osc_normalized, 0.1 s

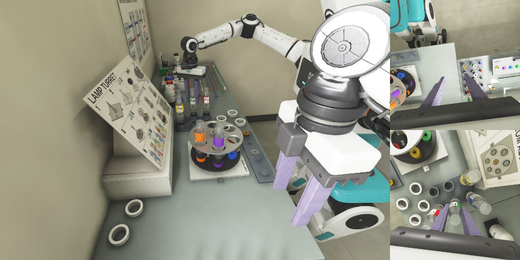R 547 -278 125, 0 0 -100, 93 -36 0, 37. L 314 368 246, 0 0 -100, -16 99 0, 60. Base. Camera 452 576 547, 9 -81 -58, -100 -7 -5

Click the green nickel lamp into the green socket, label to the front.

[0.001, 0.004, 0.050, 0.000, 0.000, 0.000, 1.00, 0.000, 0.000, 0.000, 0.000, 0.000, 0.000, 0.06, 0.000, 0.000, 0.000]
